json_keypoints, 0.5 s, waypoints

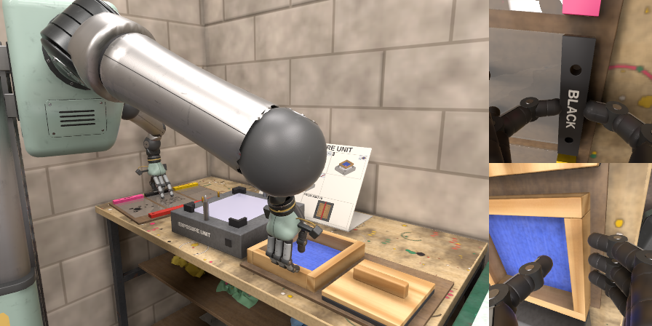R 477 -220 85, 35 16 -92, -89 -24 -38, 37, tips 0 -28 145, 23 27 146, 0 27 146, -23 27 146. L 414 709 12, 3 -10 -99, -17 98 -11, 18, tips 0 21 129, 23 -86 141, 0 -15 131, -23 -85 142. Base. Camera -4 -828 477, 49 85 -21, 87 -50 -2
{"right": {"points": [435.0, -238.4, 195.6, 502.5, -212.7, 95.6, 451.2, -226.4, 73.9], "thumb": [0.0, -28.4, 145.0], "index": [23.0, 26.7, 146.4], "middle": [0.0, 26.7, 146.4], "ring": [-23.0, 26.7, 146.4]}, "left": {"points": [410.9, 721.5, 131.3, 410.9, 727.7, 9.9, 417.4, 690.1, 14.1], "thumb": [0.0, 20.7, 128.9], "index": [23.0, -86.0, 141.3], "middle": [0.0, -15.4, 130.5], "ring": [-23.0, -84.6, 142.0]}, "base": [0.0, 0.0, 0.000]}

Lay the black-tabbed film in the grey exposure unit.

{"right": {"points": [435.0, -238.5, 195.6, 502.4, -212.7, 95.6, 451.2, -226.4, 73.9], "thumb": [0.0, -28.3, 145.1], "index": [23.0, 26.6, 146.5], "middle": [0.0, 26.6, 146.5], "ring": [-23.0, 26.6, 146.5]}, "left": {"points": [410.6, 713.6, 171.5, 411.6, 711.7, 51.0, 415.8, 688.8, 53.6], "thumb": [0.0, 9.7, 123.3], "index": [23.0, -77.6, 144.8], "middle": [0.0, 1.9, 120.7], "ring": [-23.0, -78.7, 144.4]}, "base": [0.0, -0.1, 0.000]}
